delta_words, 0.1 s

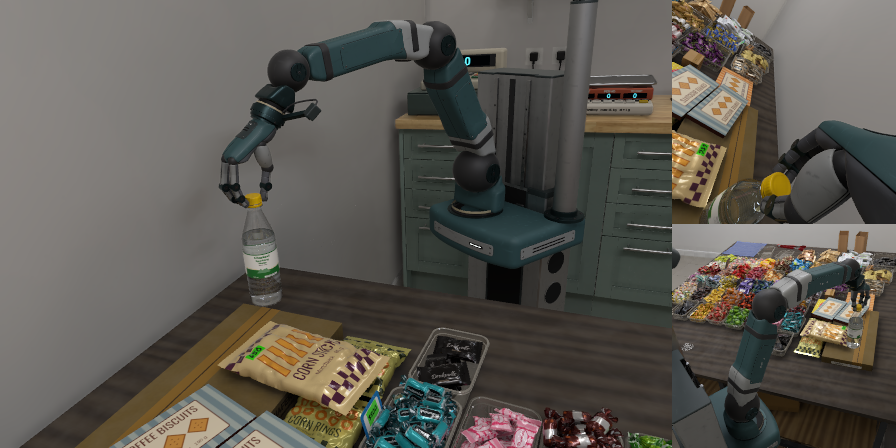R -176 288 878, 1 100 0, -83 1 -56, 23, tips 15 25 124, 21 63 125, 5 63 125. Camera 601, -3 37 93, 100 8 0

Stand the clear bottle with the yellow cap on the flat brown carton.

R left 30 down 7 away 10 cw 2 close 15t502526492i499484495m500490496
